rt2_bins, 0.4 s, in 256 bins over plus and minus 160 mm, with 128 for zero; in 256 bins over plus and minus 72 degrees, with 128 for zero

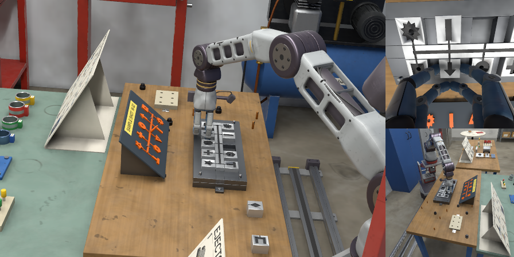R 1026 -53 47, 0 0 -100, -79 62 0, 34, tips 19 -24 147, 18 26 146, -18 6 141, -18 -6 141. Base. Camera -302 1106 967, 68 -57 -46, -61 -79 8

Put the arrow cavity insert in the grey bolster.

0 128 128 132 128 128 128 180 128 118 130 128 141 131 128 132 130 128 123 130 128 128 128
